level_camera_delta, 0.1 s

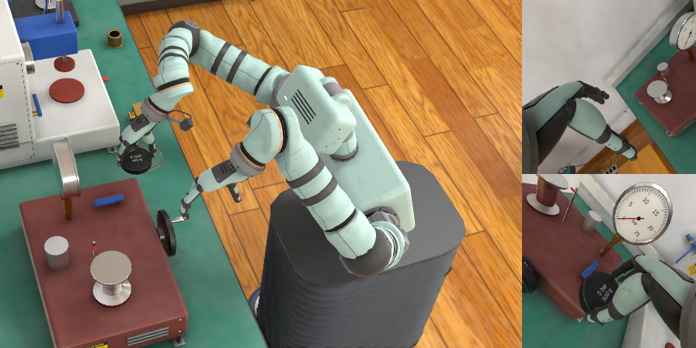R -128 1495 1315, 4 100 -6, -90 1 -44, 44, tips 13 1 105, 11 78 105, 6 38 53. L 39 1218 974, 0 100 0, 93 0 37, 81, tips 13 10 103, 18 -89 104, 3 -89 105. Camera 1685, 8 75 65, 99 -10 0

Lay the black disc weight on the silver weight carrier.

R505486449499501500484t503544491i506456491m500500501 L500500500
